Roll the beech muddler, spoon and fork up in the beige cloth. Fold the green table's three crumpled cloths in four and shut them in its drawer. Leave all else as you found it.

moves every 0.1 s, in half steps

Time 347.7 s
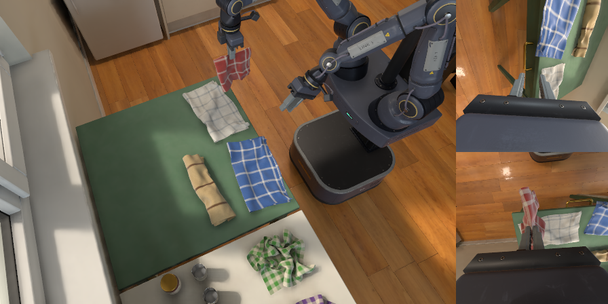C562 R500726475500600500540500409004e563670521 L547748428444580477426440470030e641651442

L492550505497498509500
L488554504497498509500
L486554503497498507500
L484556503497498507500
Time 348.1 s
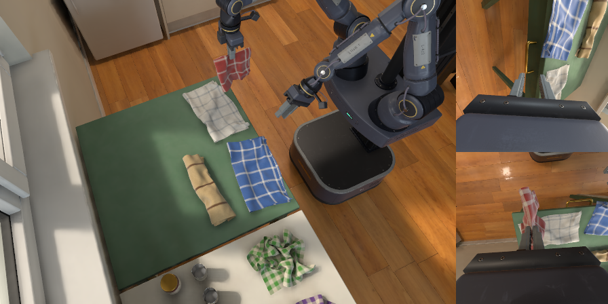C562 R500726475500600500540500409004e563670521 L544760429440576474430435470030e633658456

L482552502497498507500
L480550501500500506500
L479550499500500506500
L476552495499500504500
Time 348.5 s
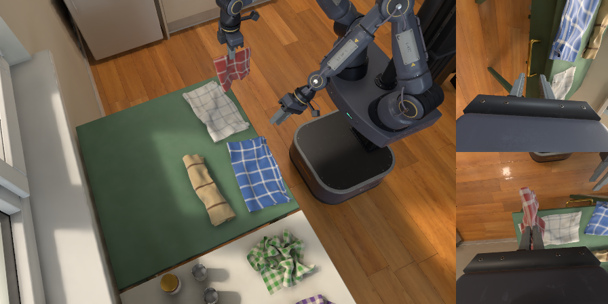C562 R500726475500600500540500409004e563670521 L539771429437573472433431471030e624669468

L472550494499500504500
L469546493499500504500
L469546493499500504500
L470540493
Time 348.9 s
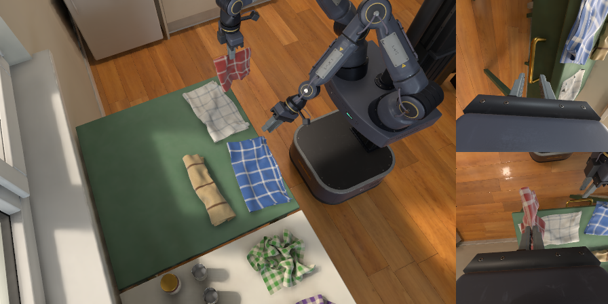C562 R500726475500600500540500409004e563670521 L532782427436571472435430472030e614681474

L477528494
R503498499 L485518494
L493510497
hold
